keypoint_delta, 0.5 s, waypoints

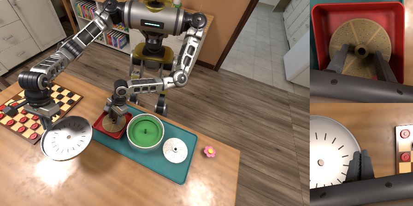R -393 559 253, -12 93 -36, -95 0 30, 3. L -163 686 369, -24 93 -28, -76 0 65, 50. Base. Camera 724, 7 81 58, 100 -8 0

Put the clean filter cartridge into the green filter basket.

R500499500496501502505501499 L505461498
